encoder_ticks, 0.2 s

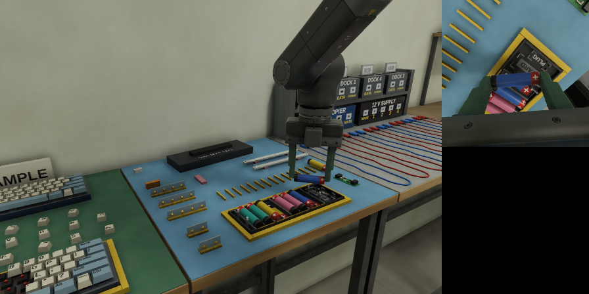R joints -2 28 106 0 46 49, 445 -53 55, 0 0 -100, -73 -69 0, 64. Torso joints 429. Base. Camera 17 410 337, 82 -46 -34, -50 -87 -2
2027,2364,3253,2046,2573,2600,64,429,0,0,2048

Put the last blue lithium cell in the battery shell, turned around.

2001,2352,3284,2046,2556,2934,58,429,0,0,2048
